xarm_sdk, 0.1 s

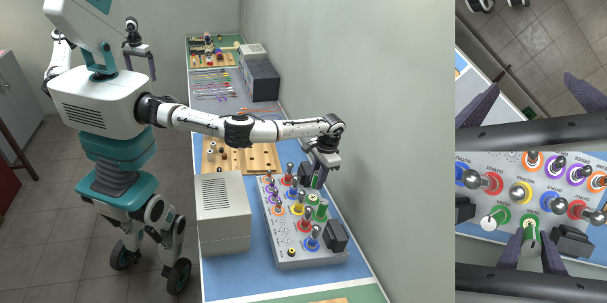R 162 -790 157, 1 0 -100, 80 59 1, 32. L 479 177 283, 0 0 -100, 0 100 0, 128. Base. Camera -626 -763 916, 71 29 -64, 38 -93 -1
right.set_servo_cartesian([162.1, -790.5, 157.0, 179.5, 0.2, 126.4])
right.set_gripper_position(212)
left.set_servo_cartesian([479.3, 176.7, 282.8, -180.0, 0.1, -180.0])
left.set_gripper_position(850)
base.move(0.0, 0.0, 0.0)

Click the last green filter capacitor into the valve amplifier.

right.set_servo_cartesian([159.7, -793.8, 128.0, 179.7, 0.4, 126.4])
right.set_gripper_position(1)
left.set_servo_cartesian([479.4, 176.8, 282.7, -180.0, 0.1, -180.0])
base.move(0.1, 0.1, 0.0)
